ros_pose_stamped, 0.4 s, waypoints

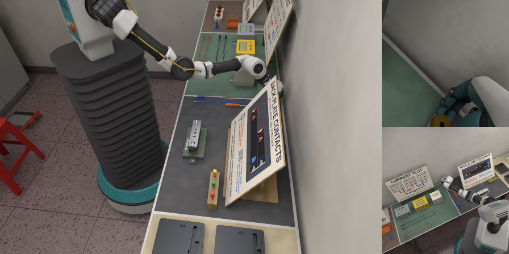R 550 -542 17, 0 -1 -100, 82 -58 0, 22, tips 15 26 124, 24 63 126, 6 63 125, -10 40 64, -21 39 57. Base. Camera -335 -1158 877, 39 58 -71, 80 -60 -5
pose: {position: {x: 0.5498, y: -0.5418, z: 0.0168}, orientation: {x: 0.888, y: 0.460, z: -0.002, w: 0.002}}
gripper: {position: 0.0221}
thumb: {thumb_x: 0.0149, thumb_y: 0.0262, thumb_z: 0.1242}
index: {index_x: 0.0242, index_y: 0.0634, index_z: 0.1256}
middle: {middle_x: 0.0060, middle_y: 0.0632, middle_z: 0.1253}
ring: {ring_x: -0.0098, ring_y: 0.0403, ring_z: 0.0637}
little: {little_x: -0.0212, little_y: 0.0391, little_z: 0.0573}
base: {forward: 0.0000, left: 0.0000, turn_left: 0.000}

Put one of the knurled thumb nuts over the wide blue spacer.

pose: {position: {x: 0.5505, y: -0.5416, z: 0.0436}, orientation: {x: 0.888, y: 0.460, z: -0.002, w: 0.002}}
gripper: {position: 0.0073}
thumb: {thumb_x: 0.0167, thumb_y: 0.0400, thumb_z: 0.1212}
index: {index_x: 0.0232, index_y: 0.0572, index_z: 0.1238}
middle: {middle_x: 0.0060, middle_y: 0.0587, middle_z: 0.1233}
ring: {ring_x: -0.0097, ring_y: 0.0403, ring_z: 0.0589}
little: {little_x: -0.0207, little_y: 0.0397, little_z: 0.0545}
base: {forward: 0.0001, left: 0.0001, turn_left: 0.001}
